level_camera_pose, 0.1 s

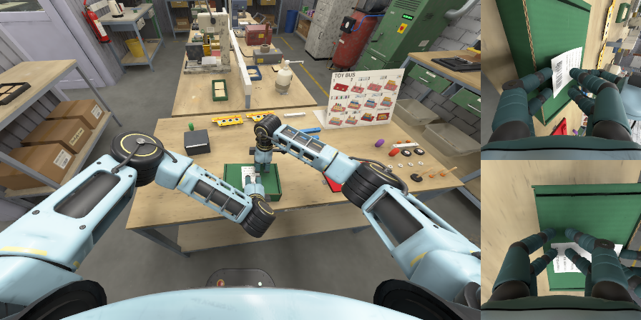R 86 556 398, 0 100 1, -1 1 -100, 12, tips 19 -14 131, 19 14 131, -19 14 131, -19 -13 131. L 45 542 301, 1 64 77, 0 -77 64, 23, tips 19 20 131, 19 -19 131, -19 -22 131, -19 19 131. Base. Head 0 52. Camera 1495, 0 79 62, 100 0 0
R521639350500600501499501400012t500500500i500500500m500500500r500500500 L511636325501564577500423564023t500500500i500500500m500500500r500500500 B500500500 E500500

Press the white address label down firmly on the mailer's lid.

R521640349500600500500500400014t500498501m500500501r500494503 L511634321500564576500424564023m500501500
